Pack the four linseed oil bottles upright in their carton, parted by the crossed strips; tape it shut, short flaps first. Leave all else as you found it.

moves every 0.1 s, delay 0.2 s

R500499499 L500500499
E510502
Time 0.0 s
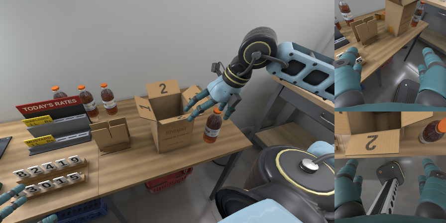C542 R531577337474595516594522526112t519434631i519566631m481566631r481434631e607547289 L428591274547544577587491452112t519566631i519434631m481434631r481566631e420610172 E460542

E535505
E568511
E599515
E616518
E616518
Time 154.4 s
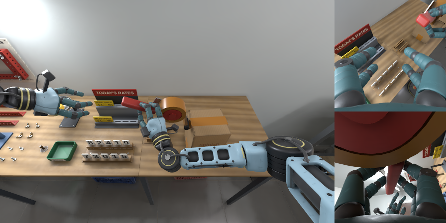C548 R478602348458489590465594495014t520488628i519519632m481518632r481487629e574588290 L425591343555564554570500429049t519533631i519467631m481467631r481533631e372551239 E500548

R499509498500500498500i499453465m499454465r499541467
R501506499
hold
hold
R501499498500500498500
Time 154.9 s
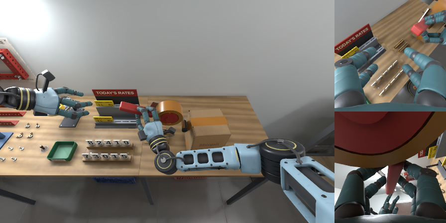C548 R476607348457490590467594495014t520488628i519519632m481518632r481487629e572590290 L425591343555564554570500429049t519533631i519467631m481467631r481533631e373551240 E500548

hold
Rt499524488i499453465m499454465r499541468
hold
R501498499501500498500
Re498497503 L503499498
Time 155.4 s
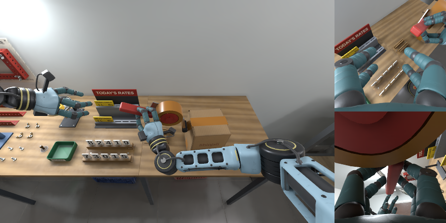C548 R476607348457490590467594495015t519488629i519519632m481518632r481487629e572589290 L425591343555564554570500429049t519533631i519467631m481467631r481533631e372551240 E500548

L504499498
Rt500524487i499453464m499454464r499540468
hold
hold
R503498499500500499500
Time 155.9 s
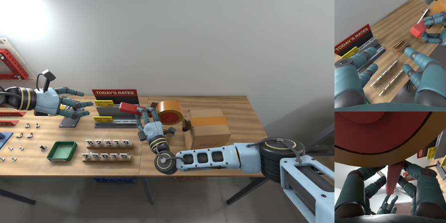C548 R476607348457490590468595495015t519488629i519519632m481518632r481487629e572589290 L426591343555564554570500429049t519533631i519467631m481467631r481533631e372551240 E500548

R505497499499500499500
R508495499
R511494499498499500500t499523487i499453463m499453463r499540469
R512493499498499500500
R512493499498499500500
R510494499
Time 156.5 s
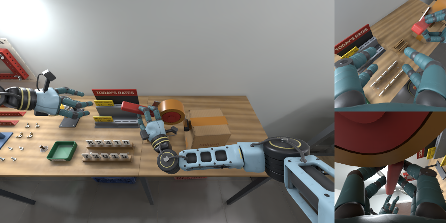C548 R478606348457491590467594493015t519488629i519519631m481518632r481487629e574588290 L426591343555564554570500429049t519533631i519467631m481467631r481533631e372551240 E500548

R508495500499499499500t500523488i499453463m499454464r499540470
Ri499453463m499453462r499540470
hold
hold
hold
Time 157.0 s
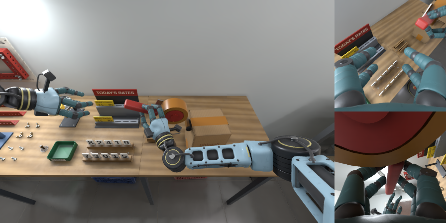C548 R481604348455493589467594491015t519488629i519519632m481518631r481487629e579586290 L426591343555564554570500429049t519533631i519467631m481467631r481533631e373551240 E500548

R504500499500500496500
R504500499499500495500
R504499500499500494500
hold
Rt499522489i499452462r499541470
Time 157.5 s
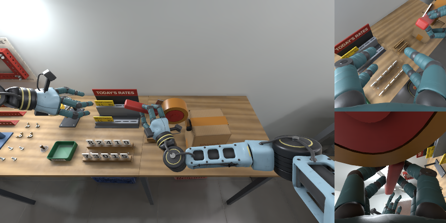C548 R481604348455495589469594489015t519489629i519519632m481517631r481486629e580586290 L426591343555564554570500429049t519533631i519467631m481467631r481533631e373551240 E500548

hold
hold
R505502499
R505505499501501498500
R506511500
R508515500500501499500
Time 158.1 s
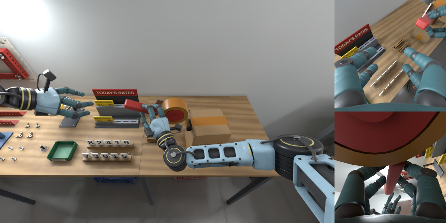C548 R481604348454495589469594489015t519489629i519520632m481517631r481486629e580586290 L426591343555564554570500429049t519533631i519467631m481467631r481533631e373551240 E500548

R509515500500500501500
R511512499500501503500t500521490i499452461m499453461r499540471e501504497
R514503500500501507500e504502497
R517494500500502511500e507501496
R519486500500502514500e509501495
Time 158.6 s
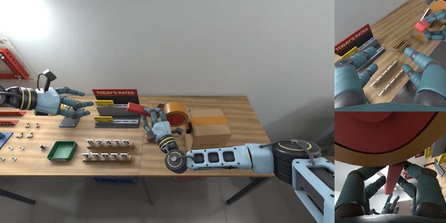C548 R483609348455492589463592489015t519489629i519520632m481517631r481486629e580588289 L426591343555564554570500429049t519533631i519467631m481467631r481533631e373551240 E500548

R520483500501502516500e510501495
R522482501501501516500e512500495
R524482501500501516500i500452460e514499494
R526482501499500515500e517497494
R525482500499500515500e517496494
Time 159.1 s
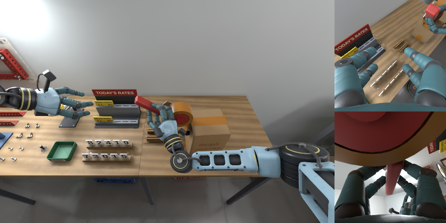C548 R491602349459482590441580490015t519488629i519519631m481517631r481486629e585588286 L426591343555564554570500429049t519533631i519467631m481467631r481533631e372551240 E500548

R517482499500501515500e508499496
R507482499501503514500
R498485498502503512500i500452459m500454460r500540472
R492487498502503509500
R492485498
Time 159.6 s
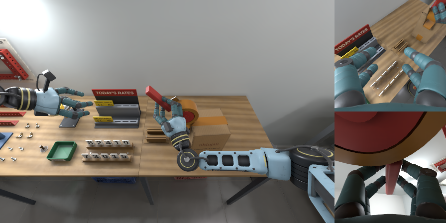C548 R496595350466474590424564491015t519487630i519518631m481517631r481486630e587589284 L426591343555564554570500429049t519533631i519467631m481467631r481533631e372551240 E500548

R495479498t499524487m500456463r500542470
R498465498500501500500
R499454498500501500500e502487509
R499453498498503502500t499525487i500455462r500543469e497488510
R498459498496505503500e491492510
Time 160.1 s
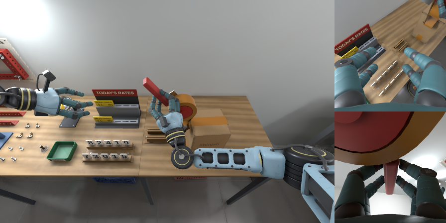C548 R494585349470472591421560493015t519486630i519517630m481515630r481484630e585588286 L426591343555564554570500429049t519533631i519467631m481467631r481533631e372551240 E500548

R498472498493509506500e482500508
R498483498491512508500e475506506
R498492498489514510500e470510504
R499496498488514511500e467511503
R500498498488515512500e465510502
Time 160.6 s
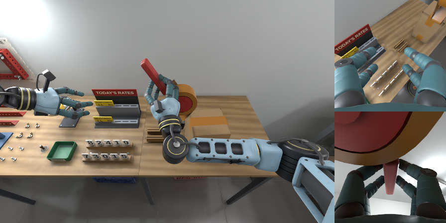C548 R493574349482478596415553496015t519485630i519516630m481515630r481484630e581587289 L426591343555564554570500429049t519533631i519467631m481467631r481533631e372551240 E500548

R500498498487515512500
R500498498487515511500
R500498498488514511500
R500498498490512509500
R500498498493509506500
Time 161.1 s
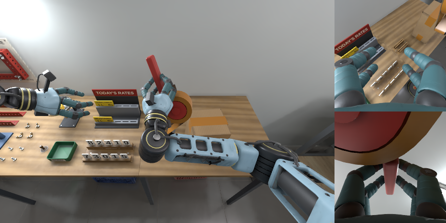C548 R493574349508497600407536509015t519485630i519516630m481515630r481484630e564592289 L426591343555564554570500429049t519533631i519467631m481467631r481533631e372551240 E500548

R501498498495505503500
hold
hold
hold
R501499498
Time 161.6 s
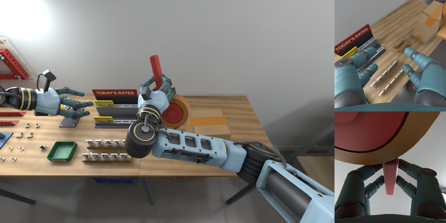C548 R494574349516505599406531514015t519485630i519516630m481515630r481484631e558593289 L426591343555564554570500429049t519533631i519467631m481467631r481533631e373551240 E500548

hold
B502498504
B506493514
B513485529
B520478545
B526472557
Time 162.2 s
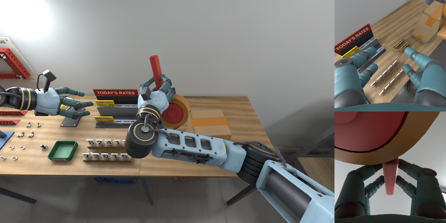C548 R494574349516504599406531514015t519485630i519516630m481515630r481484631e559593290 L426591343555564554570500429049t519533631i519467631m481467631r481533631e373551241 E500548

Rt500526486m500457464 B530468566
R501499500499500500500 B533465572
R499499498 B534465574
B533466571
B530469565
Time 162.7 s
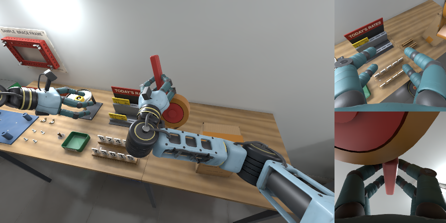C548 R494574350516505599406531514015t519485630i519516630m481515630r481484631e558593289 L426591343555564554570500429049t519533631i519467631m481467631r481533631e372551241 E500548

B526473556
B520479543
R501498497 B513486528
B505494513
hold
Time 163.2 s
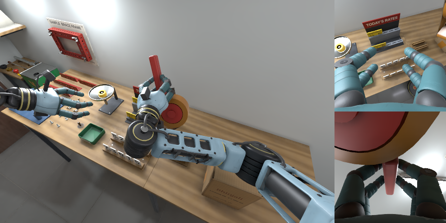C548 R493574349516505599406531514015t519485630i519516630m481515630r481484631e557593289 L425591342555564554570500429049t519533631i519467631m481467631r481533631e372551238 E500548

hold
hold
hold
hold
hold
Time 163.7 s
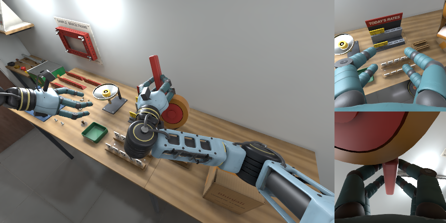C548 R493574349516505599406531514015t519485630i519516630m481515630r481484631e559593290 L426591343555564554570500429049t519533631i519467631m481467631r481533631e373551241 E500548

hold
hold
R506504500499502501500
R515511506498505503500
R528523513497510507500
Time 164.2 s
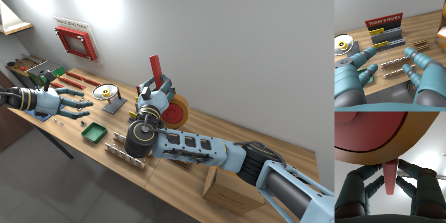C548 R493574349516505599406531514015t519485630i519516630m481515630r481484631e558593289 L426591343555564554570500429049t519533631i519467631m481467631r481533631e372551240 E500548

R537531519496514510500
R543537522496517512500
R545540523495518513500i500456463m500457465r500543467
R546541522495518513500 L501499498
R546540522495518513500
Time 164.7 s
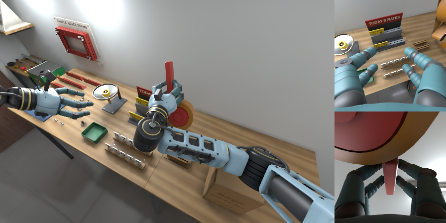C548 R504584355529511595406522526015t519485630i519516630m481515630r481484631e561596286 L426591343555564554570500429049t519533631i519467631m481467631r481533631e372551240 E500548

R547540520495518513500
R548540518495518514500
R550539513494518514500e508505494
R552538509494518514500e509504494
R554537505494518514500e511505493
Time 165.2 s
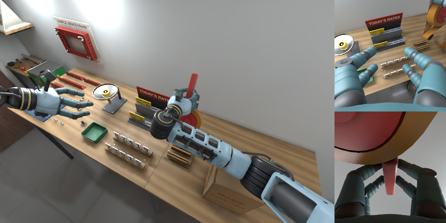C548 R524602365549524584413506550015t519485631i519516630m481515630r481484631e564600282 L426591343555564554570500429049t519533631i519467631m481467631r481533631e372551240 E500548

R555536502495518513500e512505492
R555535500495518513500
R556536499495518514500
R556535497495518514500
R556534495495518514500t500528485i500457464m500458466r500544467
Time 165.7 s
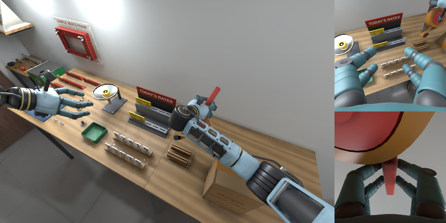C548 R549620368564542564431494572015t519484631i519515629m481515630r481484631e569603278 L426591343555564554570500429049t519533631i519467631m481467631r481533631e372551240 E500548

R556533492495518514500
R556532489495518514500
R556530485495518514500
R556528481495518514500
R557527479495518514500
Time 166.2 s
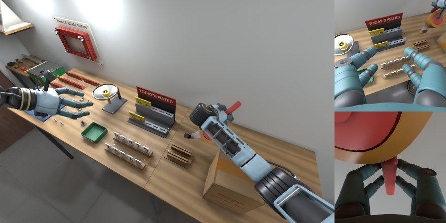C548 R573636365568559543455487588015t519484631i519515629m481515630r481484631e575605274 L426591343555564554570500429049t519533631i519467631m481467631r481533631e372551240 E500548

R557527477495518514500
R557526476495518514500
R556525474495517514500
R555523471495518514500
R555521469495518514500
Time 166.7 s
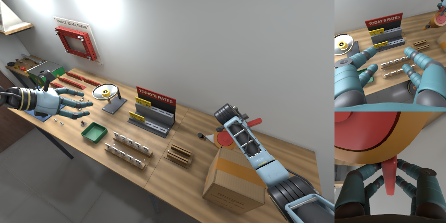C548 R597649356564574522482487598015t519484631i519515629m481515630r481484631e582605269 L426591343555564554570500429049t519533631i519467631m481467631r481533631e372551240 E500548

R554519466495518515500e521494490
R554517464496518515500
R553516462496518514500
R551516462496517514500
R543519467496515512500
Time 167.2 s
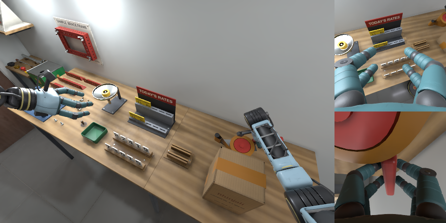C548 R617658344552586503507492599015t519484631i519515629m481515630r481484631e589604265 L426591343555564554570500429049t519533631i519467631m481467631r481533631e372551240 E500548

R533524474497511509500t499528485i500457465m500458467
R519528484498507506500
R508529492
R501525497
R499519499
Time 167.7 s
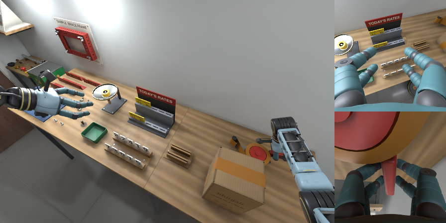C548 R634670331537592489528500596015t519484631i519515629m481515630r481484631e593602265 L425591343555564554570500429049t519533631i519467631m481467631r481533631e372551240 E500548

R498513499
R499509499t500522490i500465477m500466478r500536478
Rt500508497i500487494m500487494r500514494
Rt500499500i500501500m500501500r500499500
Rt500497500i500503500m500503500r500497500
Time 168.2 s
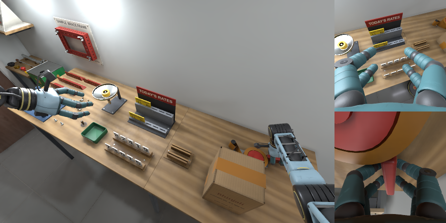C548 R635677330537592489529500596015t519484631i519515629m481515630r481484631e591601267 L426591343555564554570500429049t519533631i519467631m481467631r481533631e372551240 E500548

Rt500495500i500504500m500504500r500495500
Rt500491500i500509501m500508501r500491500
Rt500493500r500493500
Rt500496500i500505501r500496500
R500499499
